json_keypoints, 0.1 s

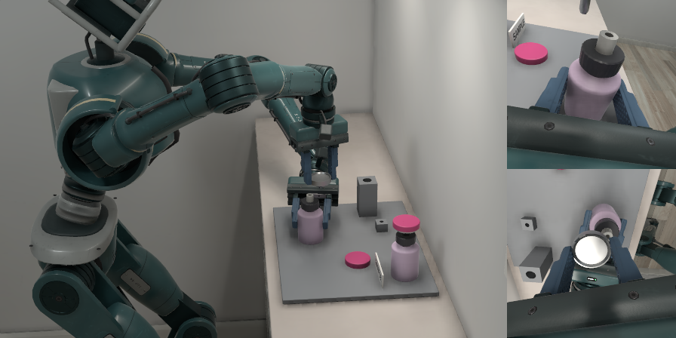R 463 -100 161, 1 0 -100, -94 -33 -1, 44. L 441 -108 56, -13 -96 -26, -99 13 0, 53. Base. Camera 362 -1681 928, -2 90 -43, 100 0 -4
{"right": {"points": [461.7, -100.4, 280.5, 493.7, -89.6, 161.0, 433.1, -110.7, 160.1]}, "left": {"points": [456.5, 6.6, 87.6, 404.9, -103.4, 56.5, 477.2, -113.0, 56.2]}, "base": [0.0, 0.0, 0.000]}

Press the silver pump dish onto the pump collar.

{"right": {"points": [442.8, -103.1, 280.5, 468.7, -94.2, 160.6, 417.7, -112.9, 160.5]}, "left": {"points": [456.5, 6.4, 87.6, 409.6, -104.2, 56.5, 472.6, -112.6, 56.2]}, "base": [-0.1, -0.1, 0.000]}
